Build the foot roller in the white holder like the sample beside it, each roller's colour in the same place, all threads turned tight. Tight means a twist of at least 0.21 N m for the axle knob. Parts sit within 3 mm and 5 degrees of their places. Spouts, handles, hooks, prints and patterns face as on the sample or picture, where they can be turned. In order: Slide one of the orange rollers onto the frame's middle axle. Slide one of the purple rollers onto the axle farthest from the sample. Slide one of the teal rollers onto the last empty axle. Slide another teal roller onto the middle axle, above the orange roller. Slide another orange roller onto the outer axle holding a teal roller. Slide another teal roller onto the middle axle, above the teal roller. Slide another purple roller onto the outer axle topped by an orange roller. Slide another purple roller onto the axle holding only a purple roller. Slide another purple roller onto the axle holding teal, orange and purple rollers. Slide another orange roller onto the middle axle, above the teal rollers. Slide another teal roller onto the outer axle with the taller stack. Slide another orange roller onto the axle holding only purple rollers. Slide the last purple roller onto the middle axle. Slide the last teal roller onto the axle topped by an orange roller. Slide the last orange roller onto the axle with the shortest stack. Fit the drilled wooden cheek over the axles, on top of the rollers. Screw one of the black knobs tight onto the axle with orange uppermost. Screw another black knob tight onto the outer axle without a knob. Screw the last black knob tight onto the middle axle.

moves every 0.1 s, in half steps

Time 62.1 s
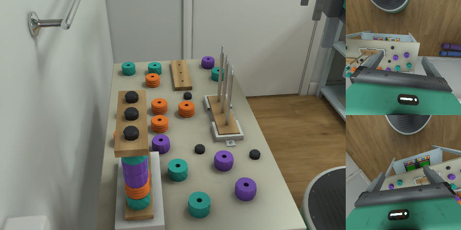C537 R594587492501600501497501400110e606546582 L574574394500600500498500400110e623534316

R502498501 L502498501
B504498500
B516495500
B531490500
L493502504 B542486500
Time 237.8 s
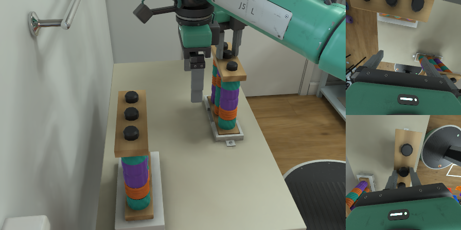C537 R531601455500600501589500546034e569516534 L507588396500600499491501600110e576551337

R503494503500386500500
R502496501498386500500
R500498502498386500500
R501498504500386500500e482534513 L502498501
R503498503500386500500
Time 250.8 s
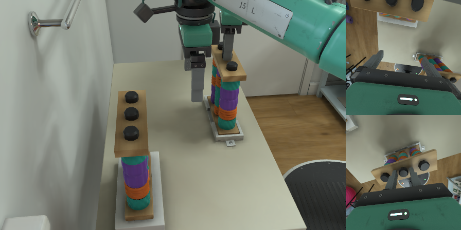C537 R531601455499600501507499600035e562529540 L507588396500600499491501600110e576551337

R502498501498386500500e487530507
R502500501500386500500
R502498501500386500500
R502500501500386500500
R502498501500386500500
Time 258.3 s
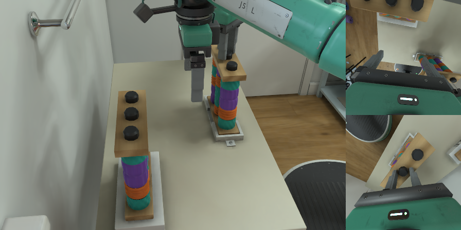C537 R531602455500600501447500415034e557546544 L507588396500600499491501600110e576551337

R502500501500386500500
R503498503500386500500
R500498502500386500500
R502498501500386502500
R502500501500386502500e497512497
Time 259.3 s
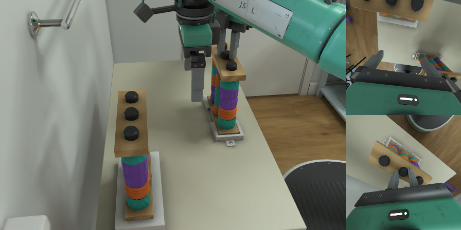C537 R531602455500600501570501429026e555553544 L507588396500600499491501600110e576551337

R500498502500610500500
R500498502500616500500
R502498501500616500500e504480499
R502498501500616500500
R502498501500616500500
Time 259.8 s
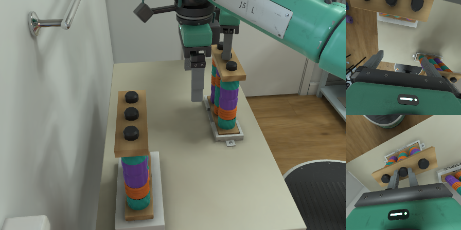C537 R531602455500600501485501401025e556548544 L507588396500600499491501600110e576551337

R502498501500616500500
R500498502498616500500
R500498502498618500500e506478499
R502498501498616500500
R502498501500616500500
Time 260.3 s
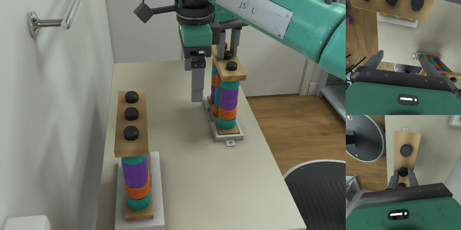C537 R531602455500600501404500473025e558543543 L507588396500600499491501600110e576551337

R502498501500616500500
R500498502500616500500
R502498501500616500500e507476494
R502498501500616500500
R502498501500618500500
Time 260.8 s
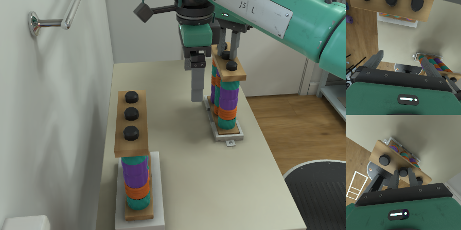C537 R531602455500600501428499570025e559536542 L507588396500600499491501600110e576551337

R502498501500616500500
R502498501500616500500e512468489
R502498501500616500500
R502498500500616500500
R502498500500616500500
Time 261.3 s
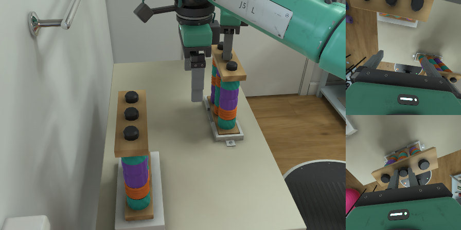C537 R531602456500600501524499597025e563528540 L507588396500600499491501600110e576551337

R502498500500616500500
R502498501500614500500
R502498501500616500500
R502498500500616500500e519462475
R502498500500616500500
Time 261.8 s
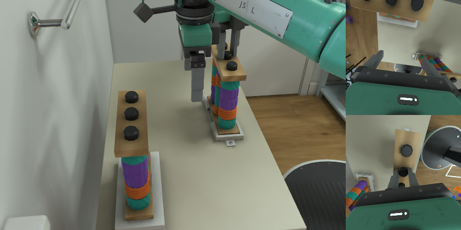C537 R531602456500600500596500529025e567519536 L507588396500600499491501600110e576551337

R504498499502608500500
R504498499502570500500
R502498501
R502498501500504500500
hold
hold
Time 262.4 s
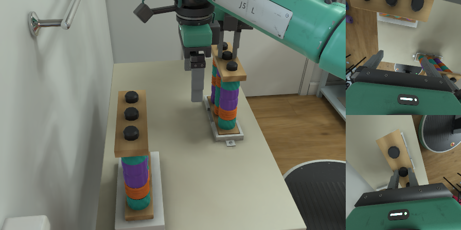C537 R531601455500600501599500488025e570514533 L507588396500600499491501600110e576551337

R502498501500454500510
R502498501498408500500
R500500502498386500500
R501500504500386500500
R502498501500386500500
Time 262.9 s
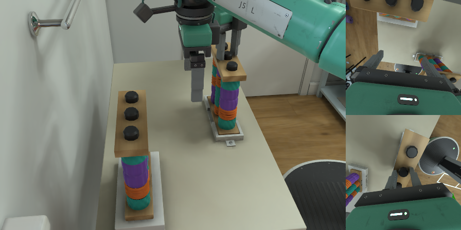C537 R531602455500600501577500564035e566521537 L507588396500600499491501600110e576551337

R502496501500386500500
R500498502500386500500
R501500504500386500500
R503500503500386500500e488532509
R502498501498386500500
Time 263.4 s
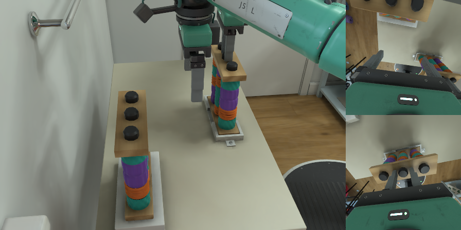C537 R531602455500600501485499599035e562531541 L507588396500600499491501600110e576551337

R502496501498386500500
R500498502500392500500
R503500503500420502500
R502500501500458500464
R502498501500516500500
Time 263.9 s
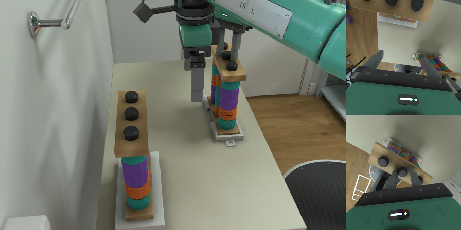C537 R531602456500600501426499568034e559537543 L507588396500600499491501600110e576551337

R502498501500564500500e504484493
R502498501500588500500
R502498501500592500500
R502498501500592500500
R502498501500590500500e510474489
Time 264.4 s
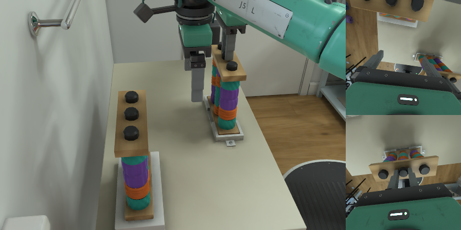C537 R531602455500600501487499599026e561532541 L507588396500600499491501600110e576551337

R500498502500582500500
R502498501500572502500
R502498501500566502500
R502498501500562500500
R502498501500542500500
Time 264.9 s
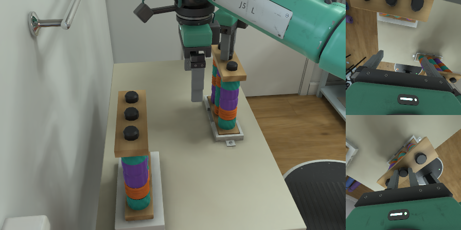C537 R531602456500600501550499586027e564526539 L507588396500600499491501600110e576551337

R500498502500520500500
hold
hold
R502498500498502500517
hold
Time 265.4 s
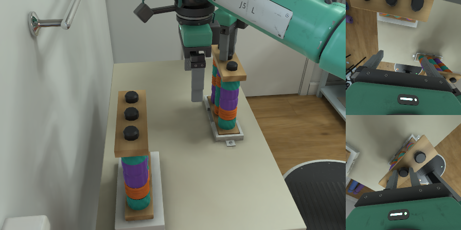C537 R531602455500600500553500585042e564525539 L507588396500600499491501600110e576551337

R502496501
R503496503500502500500
R503488503
R502474501
R502446501500500500540
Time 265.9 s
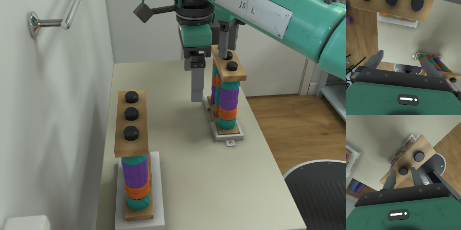C537 R531598455500600500554500584047e564524539 L507588396500600499491501600110e576551337

R502416501500500500540
R502396501500500500540
R502388501500500500530
R503404503
R503430503
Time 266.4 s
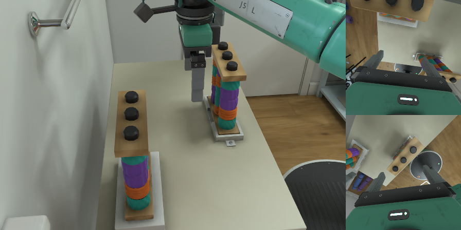C537 R531573455500600500554500584110e570515539 L507588396500600499491501600110e576551337

R502460501
hold
hold
hold
hold
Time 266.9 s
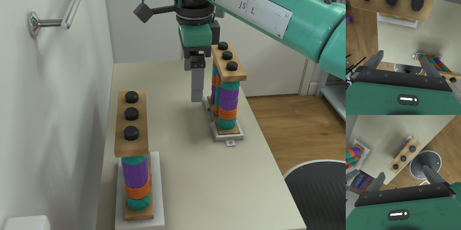C537 R531570455500600500554500584110e571514539 L507588396500600499491501600110e576551337

hold
hold
hold
hold
hold
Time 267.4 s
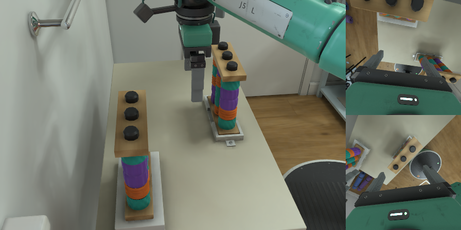C537 R531570455500600500554500584110e571514539 L507588396500600499491501600110e576551337

done
